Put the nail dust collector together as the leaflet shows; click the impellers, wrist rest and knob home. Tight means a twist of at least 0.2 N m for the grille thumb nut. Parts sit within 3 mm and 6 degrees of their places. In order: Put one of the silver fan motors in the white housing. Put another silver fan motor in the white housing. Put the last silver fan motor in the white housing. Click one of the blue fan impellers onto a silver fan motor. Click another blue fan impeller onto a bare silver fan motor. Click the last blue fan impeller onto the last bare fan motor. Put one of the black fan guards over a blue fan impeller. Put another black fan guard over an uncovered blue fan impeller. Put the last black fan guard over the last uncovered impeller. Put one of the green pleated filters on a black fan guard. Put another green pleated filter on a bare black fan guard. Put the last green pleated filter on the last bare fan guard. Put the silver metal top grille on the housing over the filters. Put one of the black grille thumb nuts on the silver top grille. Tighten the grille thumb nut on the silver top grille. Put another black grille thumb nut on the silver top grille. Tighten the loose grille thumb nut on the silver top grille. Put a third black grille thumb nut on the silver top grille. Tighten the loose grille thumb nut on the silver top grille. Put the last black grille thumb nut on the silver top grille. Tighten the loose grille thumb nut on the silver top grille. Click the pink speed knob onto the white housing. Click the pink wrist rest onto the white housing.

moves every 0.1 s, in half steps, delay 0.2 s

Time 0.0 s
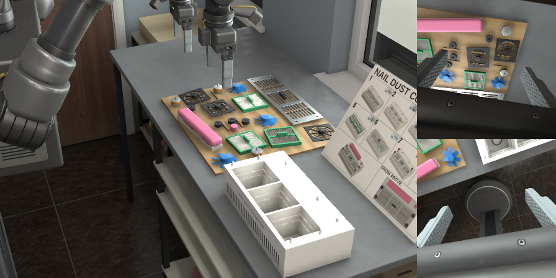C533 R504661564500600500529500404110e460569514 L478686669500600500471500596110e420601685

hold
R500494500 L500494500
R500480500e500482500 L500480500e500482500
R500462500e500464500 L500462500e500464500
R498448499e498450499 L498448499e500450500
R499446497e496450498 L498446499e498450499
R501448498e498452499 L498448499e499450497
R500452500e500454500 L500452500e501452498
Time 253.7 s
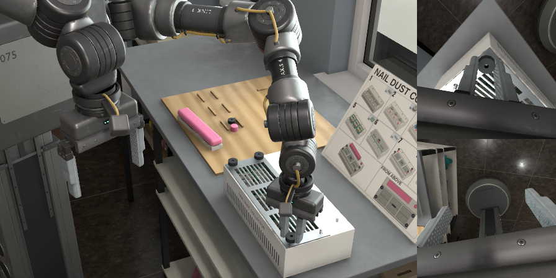C533 R458644441500600500427500432110e394553460 L543723492500600500423500564024e534622545

L501502498500612500500
L501502498500574500500
L501502498500532500500
hold
hold
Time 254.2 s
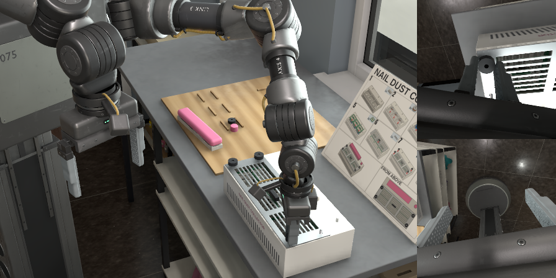C533 R458644442500600500427500432110e394553460 L543723492500600500501500600024e533619543

L500500500500500500500
hold
hold
hold
L501502498500496500510
L501502498500488500500
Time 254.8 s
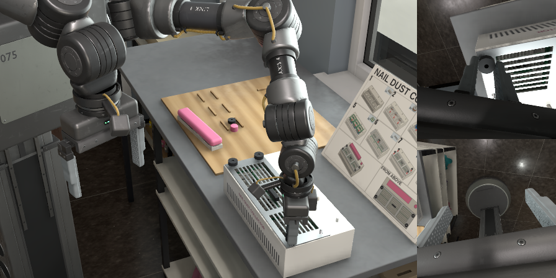C533 R459644441500600500427500432110e394553460 L543723492500600500504500600024e533619543

L501502498500454500500
L500500500500416500500
L502500501500390500500
L501500503500382500500
L500500500500382500500
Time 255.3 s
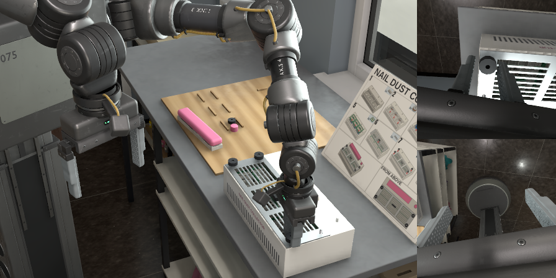C533 R459644441500600500427500432110e394553460 L543723492500600500477500597034e533621544

L499502502500382500500
L500502500501382498500
L499502502500382500500
L498500499500382500500
L499500502500380500500
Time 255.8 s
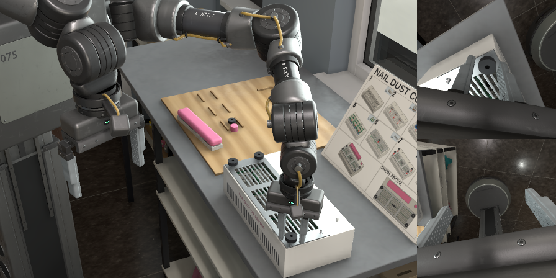C533 R459644441500600500427500432110e394553460 L543724492500600500403500524034e535627547

L498500499500382500500e500504500
L500500500500382500500
L498500499500384500500e499494497
L500500500500380500500
L500500500500382500500e500492496
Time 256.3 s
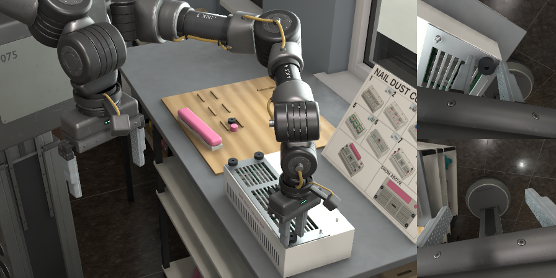C533 R459644441500600500427500432110e394553460 L543724492500600500428500431034e536631548

Re499506502 L500502500500382500500
L498500499500382500500e502496496
L498500499500380500500
L500498500500382500500e502494496
L499500502500382500500
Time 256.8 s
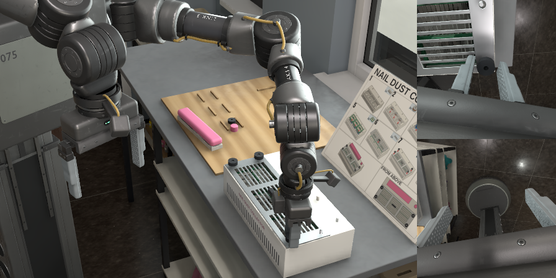C533 R459644441500600500427500432110e394553460 L543724492500600500519500402034e536632548

L500500500500382500500e500492496
L500500500499380502500
L500500500499382502500e501494498
Re499502502 L500500500500380500500
L500500500500382500500e501496498
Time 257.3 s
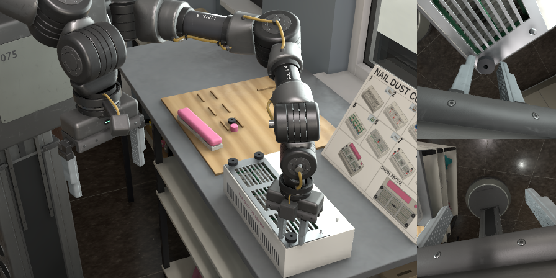C533 R459644441500600500427500432110e394553460 L543724492500600500593500462034e536631547

L497502501500380500500
L500498500500380500500e502492496
L498502499500386500500
L501500498500424500500
hold
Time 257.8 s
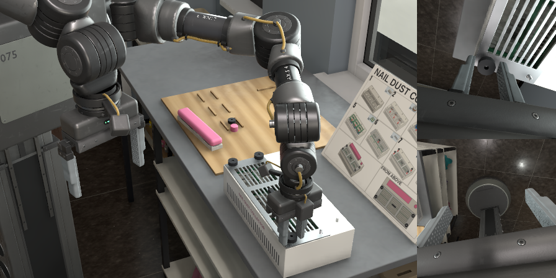C533 R459644441500600500427500432110e394553460 L543724492500600500582500557034e536632548

hold
hold
L499500502500502500480
L499500502500512500500
L500500500500546500500e500486496
L500500500500584500500
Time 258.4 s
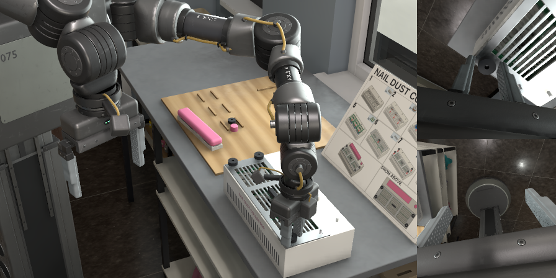C533 R459644441500600500427500432110e394553460 L543724492500600500566500575030e536633548

L500500500500610500500
L500500500500616500500e497472492
L500500500500616500500
L500500500500618500500
L500500500500620500500
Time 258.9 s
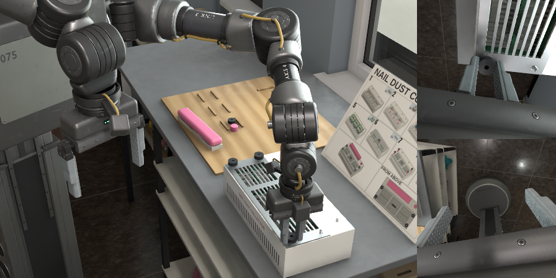C533 R458644441500600500427500432110e394553460 L543724492500600500598500518023e535628547

L500500500500618500500
L502500501500618500500e495488491
L502500501500618500500e500494500
L502500501500618500500
L503500499500616500500e499502497
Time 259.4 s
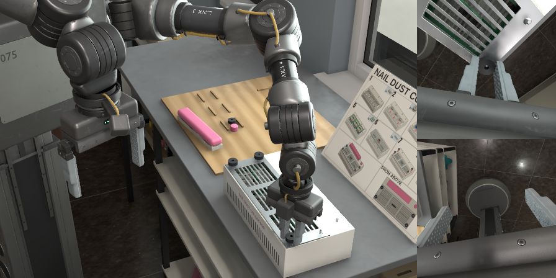C533 R458644441500600500427500432110e394553460 L542724492499600500569500427023e534623544

L503500499498618499500
L503500499498618499500e501504503
L503500499498618499500e501504503
L503500499498618499500e501504503
L503500499498618499500e501504503
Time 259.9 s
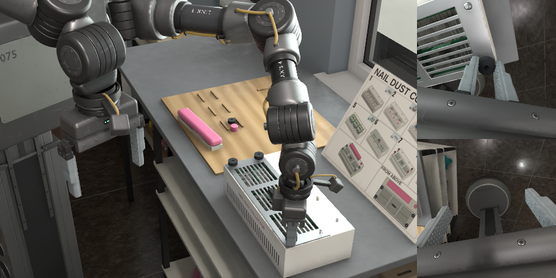C533 R458644441500600500427500432110e394553460 L542724492500600501477501403023e534623544

L503500499498618499500
L501500498500618500500e500504500
L502500496500618500500
L502500496500618500500e503504503
L502500496500620500500e503504503
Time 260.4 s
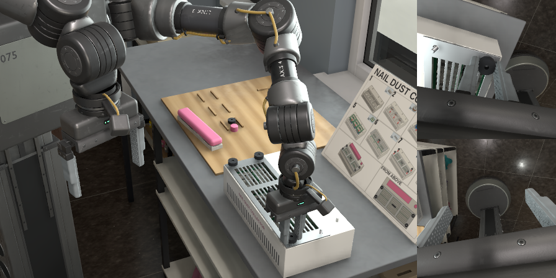C533 R458644441500600500427500432110e394553460 L542724492500600501406500466023e534623544

L501500498499618502500
L501500498499620502500e501500503
L501500498500618500500
L499500497500618500500
L499500497500618500500
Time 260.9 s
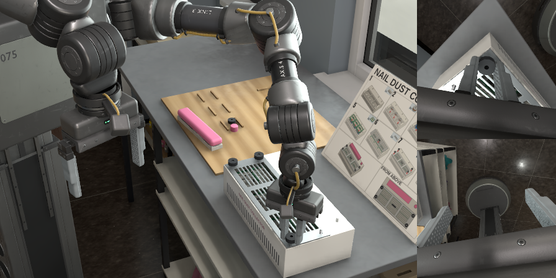C533 R458644442500600500427500432110e394553460 L543724492500600500415500553023e534623545

L499500497500610500500
L499500497500574500500
L499500497500534500500
hold
hold
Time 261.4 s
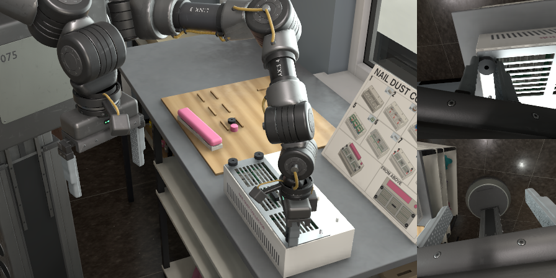C533 R459644441500600500427500432110e394553460 L543724492500600500494500600023e533619543

hold
L498500499500496500511
L498500499500488500500
L498500499500452500500
L500500500500414500500
L502500501500390500500
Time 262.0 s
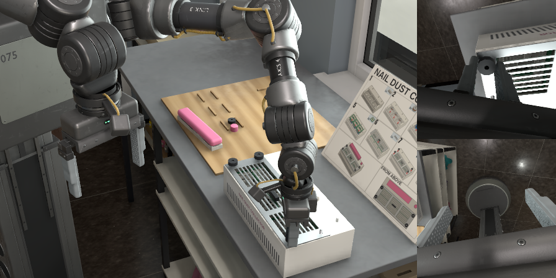C533 R459644441500600500427500432110e394553460 L543724492500600500499500600033e533619543

L502500501500384500500
L500500500500382500500
L500500500500380500500
L500500500500382500500
L500500500500382500500
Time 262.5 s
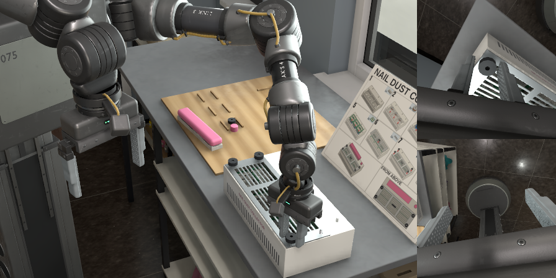C533 R459644441500600500427500432110e394553460 L543724492500600500424500565034e534625545

L500498500500380500500
L499500502500382500500
L500500500500384500500e500512504
L500500500500382500500e503504499
L498498499500382500500e499502502
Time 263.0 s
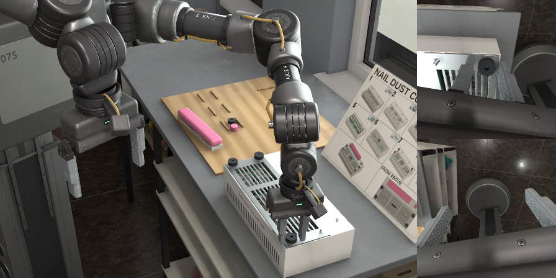C533 R459644441500600500427500432110e394553460 L543724492500600500404500471034e536631547

L498498499500382500500e500498500
L500500500500382500500
L500500500500382500500e501498498
L500500500500382500500e502494496
L498498499500380500500
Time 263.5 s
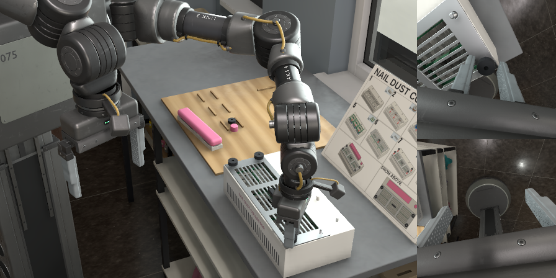C533 R458644441500600500427500432110e394553460 L543724492500600500472500404034e536632548

L498498499500382500500e501498498
L499500502500382500500e502502501
L500500500500382500500e502496496
L500500500500380500500e501502498
L500498500500382500500e501500498
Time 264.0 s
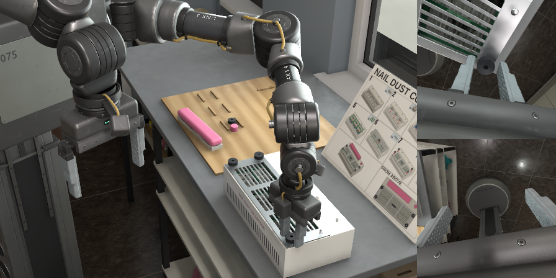C533 R458644441500600500427500432110e394553460 L543724492500600500565500424034e536631547

L500498500500380500500e501498498
L499500502500380500500e500496500
L500500500499380502500
L500498500499382502500e502498501
L500500500500388500500
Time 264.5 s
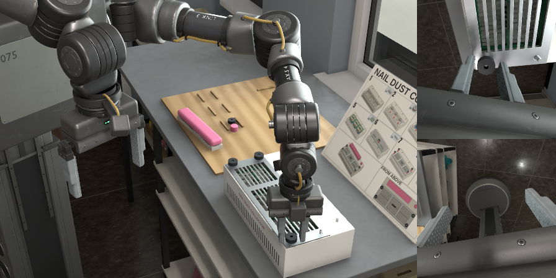C533 R459644441500600500427500432110e394553460 L543724492500600500600500505034e536631547

L498500499500424500500
Le503502499
hold
L500498500
hold
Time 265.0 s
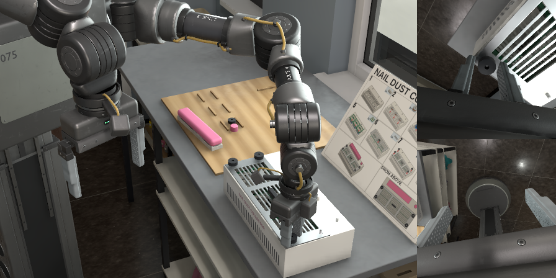C533 R458644441500600500427500432110e394553460 L543724492500600500564500577034e536632548

hold
L500500500500502500479
L500500500500510500500
L500500500500546500500
L500500500500584500500
L500500500500608500500
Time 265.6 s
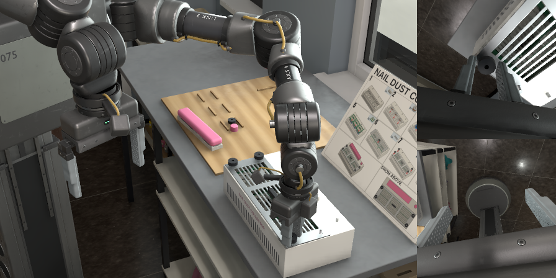C533 R459644441500600500427500432110e394553460 L543724492500600500565500576031e536631548

L500500500500616500500e496470490
L500500500500618500500
L500500500500620500500
L500500500500618500500
L500500500500616500500e499488497
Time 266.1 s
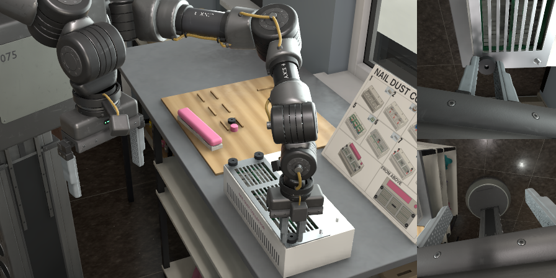C533 R458644441500600500427500432110e394553460 L543724492499600500599501511023e535626546

L502500501500618500500
L502500501500618500500e500496500
L502500501500618500500
L503500499500618500500e500500500
L503500499500618500500e500504500
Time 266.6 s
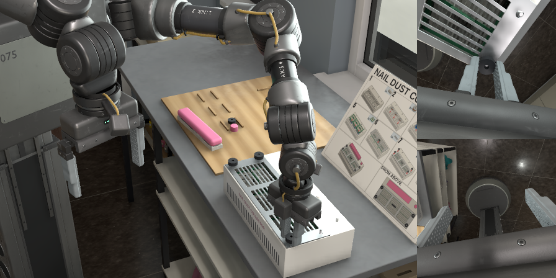C533 R458644441500600500427500432110e394553460 L542724492500600500555500417023e534623544

L503500499500618500500
L503500499500616500500e500502500
L503500499500618500500e499502497
L503500499500618500500e500502500
L503500499500618500500e500500500
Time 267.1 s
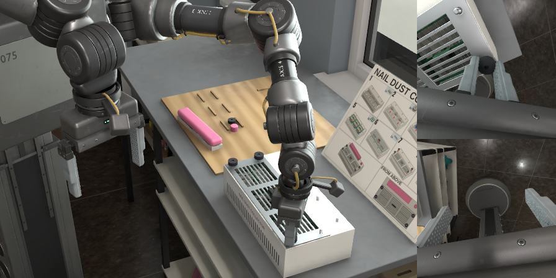C533 R458644441500600500427500432110e394553461 L542724492500600500461500408023e534623544

L501500498500618500500e500500500
L502500496500618500500e502502501
L502500496500618500500
L502500496500618500500e499502497
L501500498498620499500
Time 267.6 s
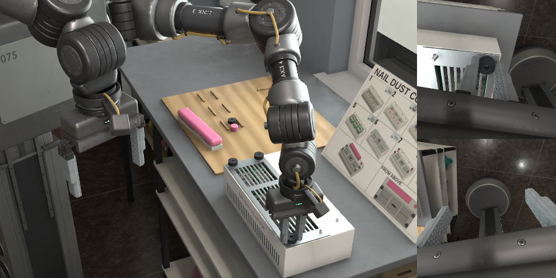C533 R459644441500600500427500432110e394553460 L542724492500600500404500473023e534623545

L501500498498618499500e502504505
L501500498500618500500
L499500497500618500500e499502497
L499500497500618500500
L499500497500610500500
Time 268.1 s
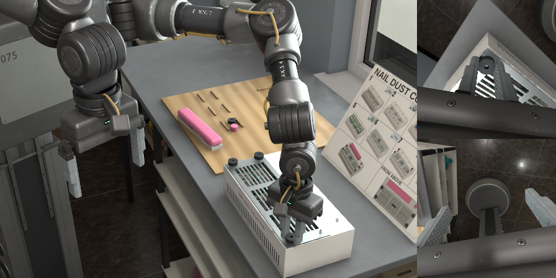C533 R459644441500600500427500432110e394553460 L543724492500600500432500573023e534623544

L499500497498574499500
hold
L499500497500506500500
hold
hold
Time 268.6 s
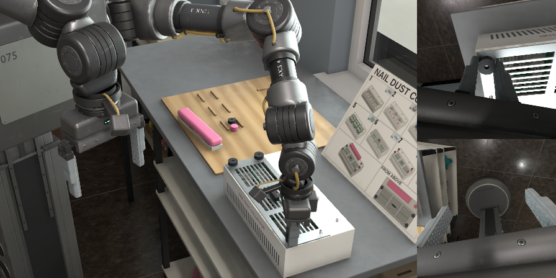C533 R459644441500600500427500432110e394553460 L543724492500600500497500600023e533621543

hold
L498500499500498500511
L498500499500488500500
L498500499500452500500
L500500500500414500500
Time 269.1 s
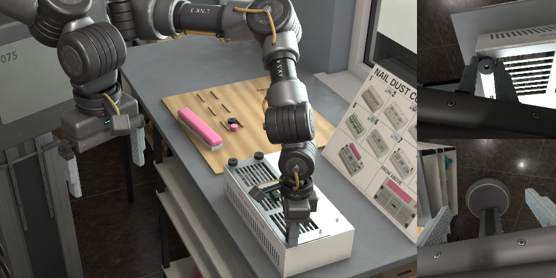C533 R459644441500600500427500432110e394553461 L543724492500600500498500600031e533620543

L502500501500390500500
L502500501500384500500
L500500500500382500500
L500500500500380500500
L500500500500382500500
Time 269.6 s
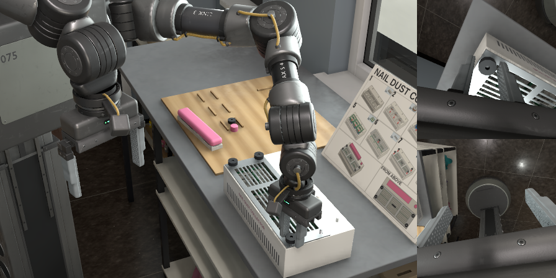C533 R459644441500600500427500432110e394553460 L543724492500600500429500571034e534625545

L500500500500382500500
L497500501500380500500
L500500500500382500500e500510506
L500500500500382500500
L500498500501380498500e498496499
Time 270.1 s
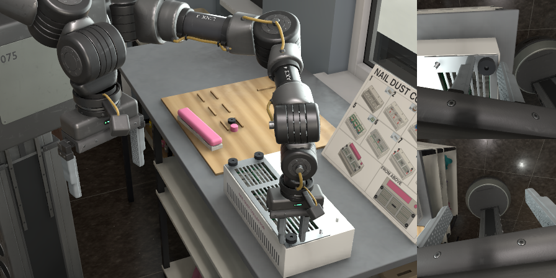C533 R459644441500600500427500432110e394553460 L543724492500600500402500478034e536631547

L498500499501380498500
L498500499500382500500e502494496
L499502502500382500500
L500498500500382500500e501496498
L500500500500380500500e501500498
